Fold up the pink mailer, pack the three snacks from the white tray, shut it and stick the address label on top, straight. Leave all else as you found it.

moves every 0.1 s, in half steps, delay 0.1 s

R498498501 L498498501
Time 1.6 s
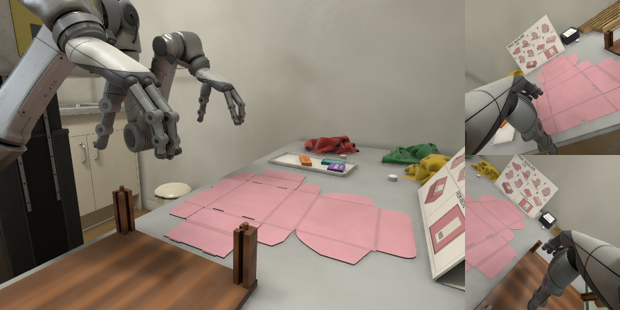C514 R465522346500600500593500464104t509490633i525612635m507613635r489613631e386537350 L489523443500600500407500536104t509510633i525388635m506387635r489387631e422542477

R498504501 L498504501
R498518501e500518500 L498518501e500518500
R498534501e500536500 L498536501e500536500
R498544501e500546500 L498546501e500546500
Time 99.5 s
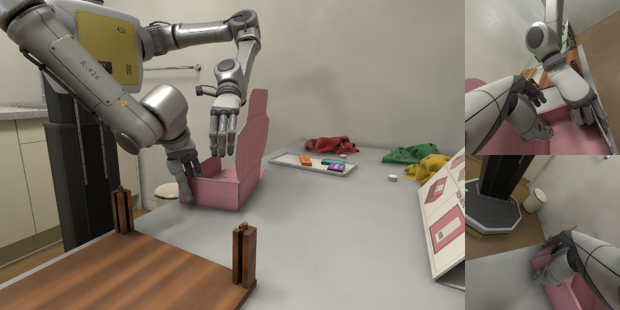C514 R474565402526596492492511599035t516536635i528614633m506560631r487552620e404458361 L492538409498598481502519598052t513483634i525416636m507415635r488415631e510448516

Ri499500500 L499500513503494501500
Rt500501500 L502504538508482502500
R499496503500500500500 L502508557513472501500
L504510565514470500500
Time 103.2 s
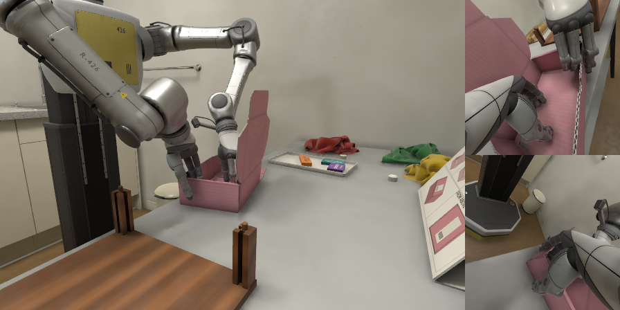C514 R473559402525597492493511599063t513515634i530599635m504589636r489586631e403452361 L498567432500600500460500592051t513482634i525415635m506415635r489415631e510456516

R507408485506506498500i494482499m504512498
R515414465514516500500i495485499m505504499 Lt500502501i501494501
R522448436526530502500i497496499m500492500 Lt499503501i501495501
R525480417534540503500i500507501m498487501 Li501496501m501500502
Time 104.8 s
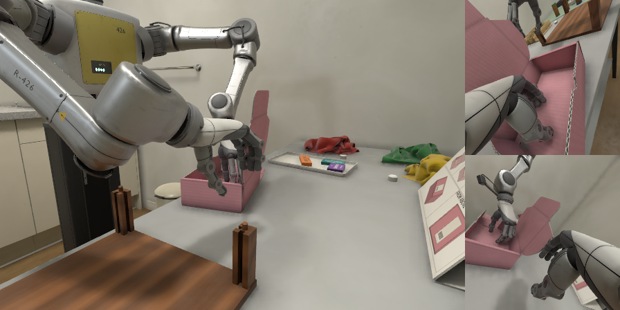C514 R502541369530591530565458563057t512513634i523582635m507589635r489589631e399470360 L498567432501600500460500591052t513483634i525415635m506416635r489415631e510456516

Ri502508500
Ri503510500 Li501497501
Ri503510500 Lm501498501
R486498519498496501500i503511500
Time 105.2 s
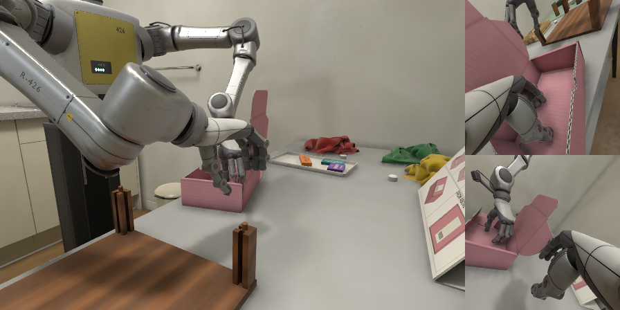C514 R503541369531590530565457563057t512513634i524583635m507589635r489589631e399470360 L498567432501600500460500591053t513484634i525415635m507417635r489415631e510456516

R464494532498492501500i503512500 Lm500497501
R450494544 Lt500501500i501497501
R447496551i504513500 Lm500496501
R455496555i503509500 Lt500497500m500496501
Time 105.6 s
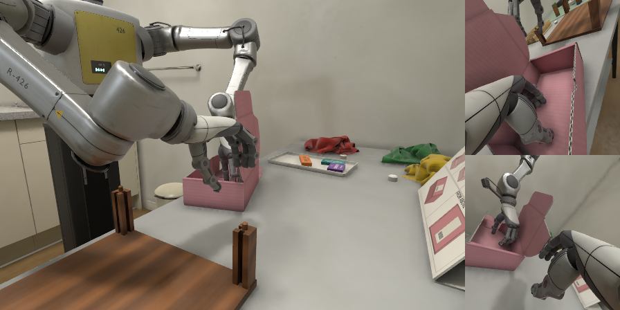C514 R495540375530591530563458565062t512513634i526592635m507589635r489589631e390466356 L498567432500600500460500592055t512487634i525416635m507417635r489415631e510456516

R466498557 Lm500496501
R484500565i501501500 Lt500497500i500501500m500499500
R499500569i501501500 Lt500492500i500504500m500501500
R505498553i501500500 Lt501487499i500506499m500503499
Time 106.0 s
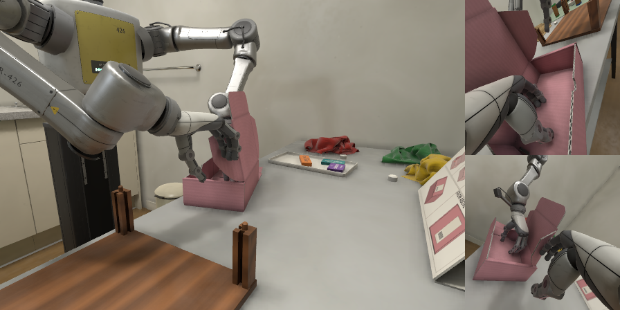C514 R490540387530591529564458565062t512513634i525593636m507589635r489589631e385465354 L498567433500600500460500592055t513487634i525415635m507416635r489415631e510456516

Ri501500500 Lt501484498i500508499
R486500500i501499500 Lt501486499
R463504489 Lt500491499i500506500
R447504483i500499500 Lt500497500i500503501m500499501
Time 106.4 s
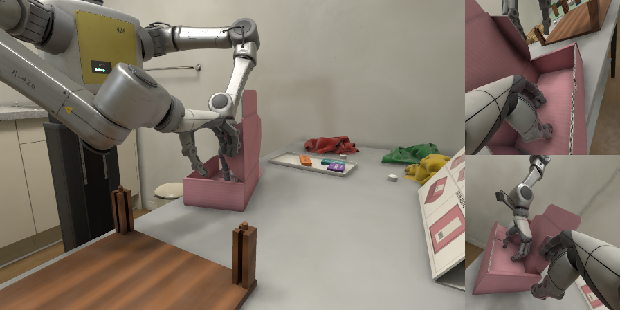C514 R488540390530591530563458565061t512513634i526591636m506588635r489589631e382465353 L498567432500600500460500592044t514478633i525416635m507419634r489415631e510456516

R444504482i499499500 Lt499500500i500502501m500498501
R461504486i499498500 Lt499501500
Ri499498500 Lt499502500i500501500m500498500
Lt499503500
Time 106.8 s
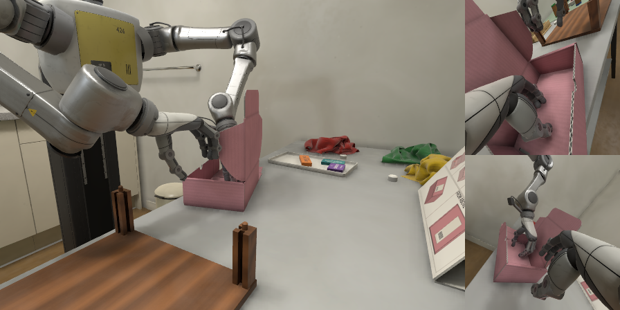C514 R479541387530591530563458565060t512513634i526590636m506589635r489589631e375464352 L498567432500600500460500592044t514477633i524416635m507418635r489415631e510456516

R501500502
Lt499504501i500500501
R501500504498496501500t500503500i500498500m500498500r500498500 Lm500498501
R504504509493486505500t501506500i500494500m500494500r500494500
